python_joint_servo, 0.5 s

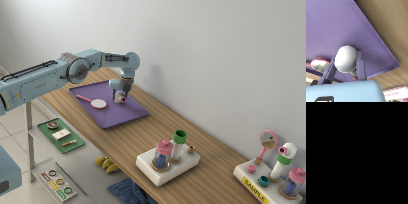R joints -7 80 -7 28 -18 86 109, 783 75 32, 0 0 -100, 77 -64 0, 44. Torso joints 541. Base. Camera -111 -779 818, 67 51 -53, 68 -72 17
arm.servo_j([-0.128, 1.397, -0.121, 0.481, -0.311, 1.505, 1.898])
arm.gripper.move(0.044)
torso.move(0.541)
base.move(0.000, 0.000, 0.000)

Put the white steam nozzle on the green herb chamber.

arm.servo_j([-0.117, 1.319, -0.115, 0.583, -0.306, 1.476, 1.863])
arm.gripper.move(0.034)
